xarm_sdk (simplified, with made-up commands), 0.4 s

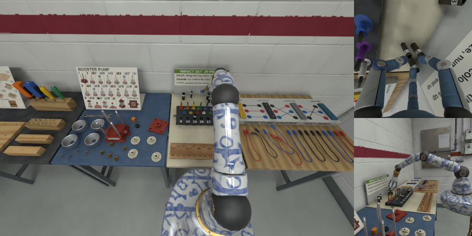R 773 -79 94, 43 -5 -90, 90 -10 43, 26, tips 0 -21 146, 18 10 146, -18 10 146. Base. Camera 16 153 727, 63 2 -78, 3 -100 0
arm.set_servo_cartesian([773.2, -79.2, 93.8, 154.6, 0.0, 83.7])
arm.set_gripper_position(153)
arm.move_thumb(0.0, -20.6, 146.2)
arm.move_index(18.4, 10.5, 146.5)
arm.move_middle(-18.0, 10.3, 146.3)
base.move(0.0, 0.0, 0.0)

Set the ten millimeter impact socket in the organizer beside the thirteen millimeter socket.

arm.set_servo_cartesian([773.6, -79.3, 79.7, 154.5, 0.0, 83.6])
arm.set_gripper_position(154)
arm.move_thumb(0.0, -19.9, 146.0)
arm.move_index(18.5, 10.0, 145.9)
arm.move_middle(-17.4, 10.6, 146.5)
base.move(-0.2, -0.1, 0.0)
